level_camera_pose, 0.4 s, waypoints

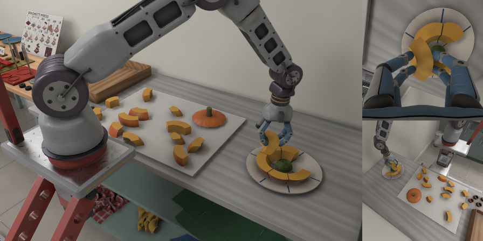R 308 629 858, -2 100 0, 100 2 -6, 32, tips 18 -25 146, 18 23 145, -18 23 146, -18 -24 146. Base. Camera 751, -1 54 84, 100 2 0
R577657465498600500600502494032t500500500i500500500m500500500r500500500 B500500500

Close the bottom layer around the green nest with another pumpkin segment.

R607663461498600500600502500017t501513495i499485496m500484495r500518494
